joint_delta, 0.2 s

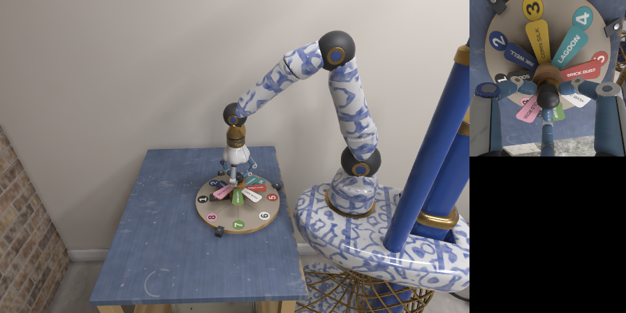R joints -1 16 6 118 -2 46 -149, 441 42 108, 0 0 -100, -92 39 1, 36, tips 0 -27 132, 23 13 132, -22 13 133. Torso joints 523. Base. Camera 174 814 784, 27 -77 -58, -95 -32 -2

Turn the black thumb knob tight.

R499500500500498500496501t500500500i501499500m500500500 B500500500
